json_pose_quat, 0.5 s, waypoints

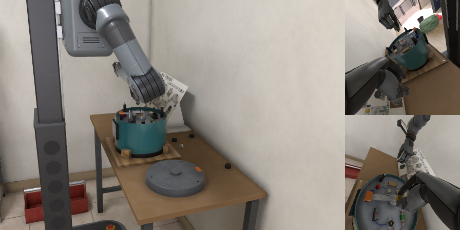R 277 54 259, 0 1 -100, 49 87 1, 1, tips 17 34 124, 25 58 125, 6 45 64, -14 43 57. L 331 330 203, 0 0 -100, -17 99 0, 22, tips 17 -28 123, 25 -66 124, 6 -66 124, -13 -41 67. Base. Camera -116 -1300 682, 36 87 -33, 93 -37 5
{"right": {"position": [0.277, 0.054, 0.259], "rotation": [0.000, 0.253, 0.967, 0.003], "gripper": 0.001, "thumb": [0.017, 0.034, 0.124], "index": [0.025, 0.058, 0.125], "middle": [0.006, 0.045, 0.064], "ring": [-0.014, 0.043, 0.057]}, "left": {"position": [0.331, 0.330, 0.203], "rotation": [0.000, 0.084, -0.996, -0.001], "gripper": 0.022, "thumb": [0.017, -0.028, 0.123], "index": [0.025, -0.066, 0.124], "middle": [0.006, -0.066, 0.124], "ring": [-0.013, -0.041, 0.067]}, "base": [0.000, 0.000, 0.000]}

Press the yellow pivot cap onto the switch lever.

{"right": {"position": [0.240, 0.070, 0.233], "rotation": [0.000, 0.258, 0.966, 0.002], "gripper": 0.000, "thumb": [0.021, 0.046, 0.120], "index": [0.024, 0.046, 0.120], "middle": [0.006, 0.044, 0.064], "ring": [-0.013, 0.043, 0.057]}}
